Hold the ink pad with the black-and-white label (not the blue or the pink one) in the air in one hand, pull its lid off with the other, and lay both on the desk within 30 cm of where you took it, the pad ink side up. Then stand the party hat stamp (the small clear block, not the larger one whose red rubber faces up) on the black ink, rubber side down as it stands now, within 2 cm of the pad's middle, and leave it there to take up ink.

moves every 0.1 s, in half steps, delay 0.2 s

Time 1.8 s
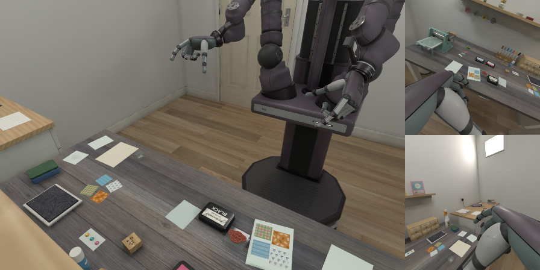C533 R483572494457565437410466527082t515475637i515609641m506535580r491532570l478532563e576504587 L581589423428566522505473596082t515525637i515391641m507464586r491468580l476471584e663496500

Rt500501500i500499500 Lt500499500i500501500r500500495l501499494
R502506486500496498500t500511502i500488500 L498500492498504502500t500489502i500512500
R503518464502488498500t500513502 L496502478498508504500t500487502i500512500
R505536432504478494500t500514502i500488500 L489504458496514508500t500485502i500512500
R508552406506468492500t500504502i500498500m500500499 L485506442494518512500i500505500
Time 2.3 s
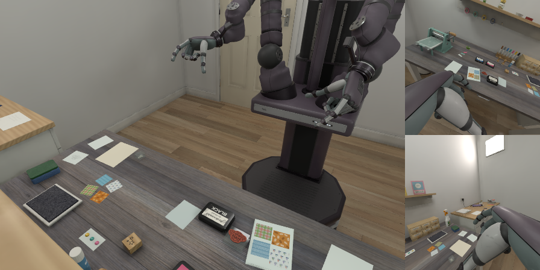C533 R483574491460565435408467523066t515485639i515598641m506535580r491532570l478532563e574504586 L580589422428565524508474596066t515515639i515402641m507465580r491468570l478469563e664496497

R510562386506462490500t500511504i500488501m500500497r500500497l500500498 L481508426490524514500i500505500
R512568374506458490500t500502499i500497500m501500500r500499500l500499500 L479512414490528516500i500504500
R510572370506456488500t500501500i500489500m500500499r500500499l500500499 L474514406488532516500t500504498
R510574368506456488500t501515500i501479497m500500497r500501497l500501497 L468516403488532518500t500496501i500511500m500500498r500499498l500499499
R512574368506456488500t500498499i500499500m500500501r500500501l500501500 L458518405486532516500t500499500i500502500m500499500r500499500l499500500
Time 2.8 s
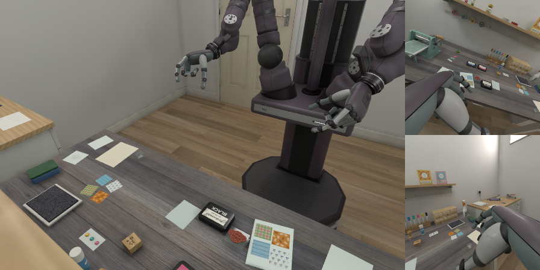C533 R486588466485570431404474495053t515493642i515587641m507535579r491532569l478531562e555501571 L575591406427559534529482594057t515509640i515409641m507465580r491468570l478469562e674502469

R512574368506456490500t500496497i500510500l500500502 L448520409488528516500t500491501i500507500m500500498r500500498l500500499
R512572366506456490500 L437522419488524512500t500501499i500495500m500500501r500501501l500500501
R510572366506456488500 L429524429490520510500i500496500
R510572366506456488500 L421526441490518506500r500500501l500500501
R510572366506456488500 L413528449490514502500
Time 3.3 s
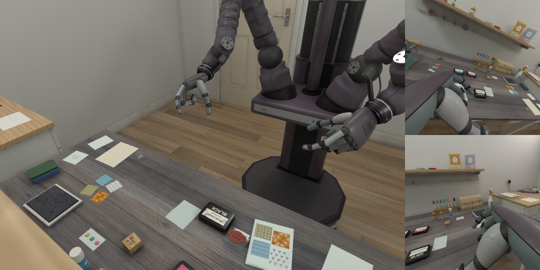C533 R489602440510574433408482466056t515492640i515592641m507535580r491532570l478532563e536505546 L565595390429556543547492588052t515505640i515411641m507465579r491468570l478468562e675517440

R510574366506456488500 L411530457490510500500
R510572366506456490500 L411530463492508500500
R510572366504458490500 L417526469494506500500
R510568368504458490500 L424524475494504498500
R508564378504462490500 L432520479494504498500
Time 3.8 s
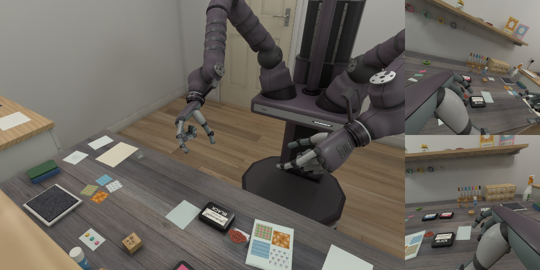C533 R493618412537575445422492437057t515491639i515592641m507535580r491532570l478532563e517522526 L547602380432557546555497584054t515507640i515409641m507465580r491468570l478468563e663528426

R506556392504466490500 L442518481494504498500
R505546412502472492500 L452514483
R503536428502478494500 L462512487496502500500
R501524452500486496500 L474506492
R502512474500492498500 L486504498
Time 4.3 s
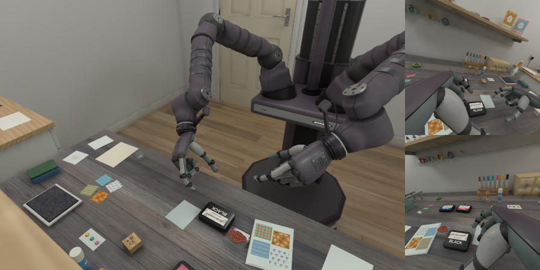C533 R496631389555573460441500420057t515491639i515592641m507535580r491532570l478532563e505546512 L534606376435560546557499582054t515507640i515409641m507465580r491468570l478468563e652534421

hold
R500498500
hold
hold
hold
hold
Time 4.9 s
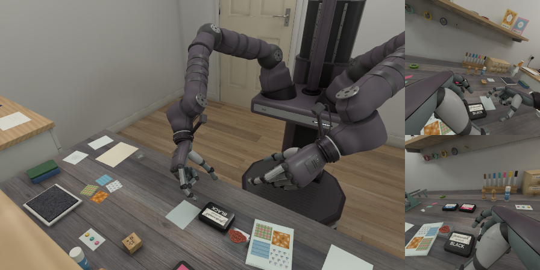C533 R496632387556573461442500418057t515491639i515592641m507535580r491532570l478532563e504551509 L533606375434560546557500582054t515507640i515409641m507465580r491468570l478468563e650535421

R502496502 L502496502
hold
hold
L502496502
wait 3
R514502488502500504500
R527510470506500508500
R541518451508500514500
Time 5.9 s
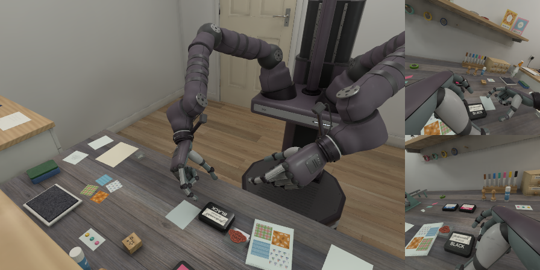C533 R497632386555574461443500418057t515491639i515592641m507535580r491532570l478532563e504550509 L533606376434560546557500582054t515507640i515409641m507465580r491468570l478468563e650535421

R547526441510500516500
R545534447510502516500
R537540459510502516500
R526542476508502514500
R514536488506500510500
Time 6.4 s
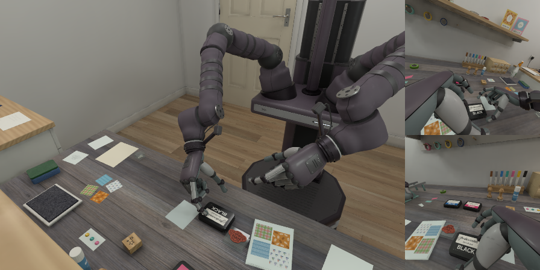C533 R504639377548581466442501418057t515491639i515592641m507535580r491532570l478532563e516549494 L533606375434560546557500582054t515507640i515409641m507465580r491468570l478468563e650535421

R508526496
hold
R502502500500500502500
R500500502
hold
